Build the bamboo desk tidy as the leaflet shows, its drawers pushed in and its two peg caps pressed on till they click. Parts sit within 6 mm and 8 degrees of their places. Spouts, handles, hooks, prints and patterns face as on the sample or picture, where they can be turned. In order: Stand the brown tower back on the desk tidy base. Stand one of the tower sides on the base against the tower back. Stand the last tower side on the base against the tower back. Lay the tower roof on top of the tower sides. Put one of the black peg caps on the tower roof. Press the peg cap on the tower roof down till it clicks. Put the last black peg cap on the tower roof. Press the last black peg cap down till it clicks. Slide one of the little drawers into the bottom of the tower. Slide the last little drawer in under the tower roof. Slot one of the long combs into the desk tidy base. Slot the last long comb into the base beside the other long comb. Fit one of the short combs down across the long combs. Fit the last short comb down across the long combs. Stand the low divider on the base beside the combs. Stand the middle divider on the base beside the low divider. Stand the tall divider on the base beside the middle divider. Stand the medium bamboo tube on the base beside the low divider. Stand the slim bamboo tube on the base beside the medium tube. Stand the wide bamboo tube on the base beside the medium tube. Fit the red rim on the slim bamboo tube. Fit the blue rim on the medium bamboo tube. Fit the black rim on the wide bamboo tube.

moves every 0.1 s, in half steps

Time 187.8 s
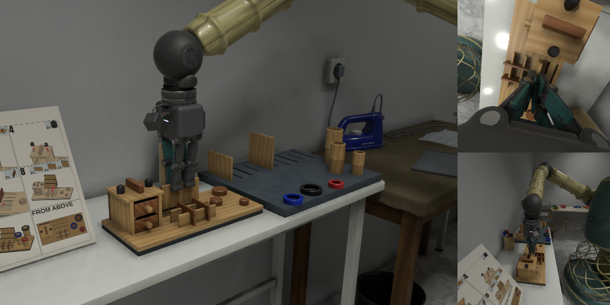C517 R479574451501600500436501577004e569464511

R500504500
hold
hold
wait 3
R501506506495500507500
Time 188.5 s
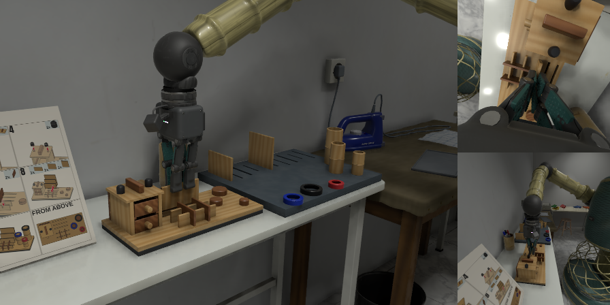C517 R479574451500600499436501577004e569464511

R501514508490502512500
R503516508491502509500
R500512502
R500508498
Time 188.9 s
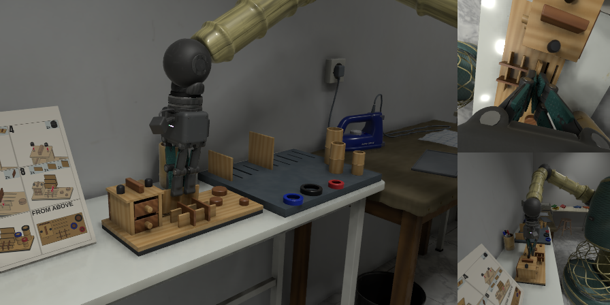C517 R479577452495600495437501577004e572466515

R498504500
R499506504
hold
R503504504
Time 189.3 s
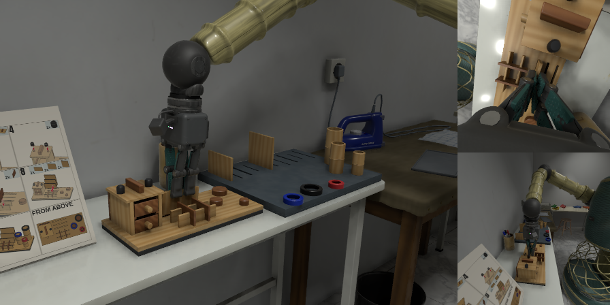C517 R479578452495600494437501577004e571467515

R505504503502500500500
R502506502505500495500
R500506498507500491500
R498508498509500491500
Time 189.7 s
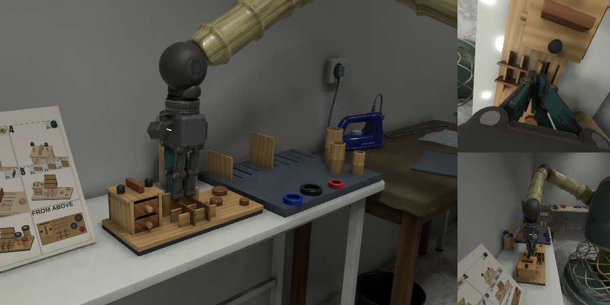C517 R479579452498600497436501577004e570466513

R498510498507500493500e484508486
R498510500e491510495
R500510500
hold
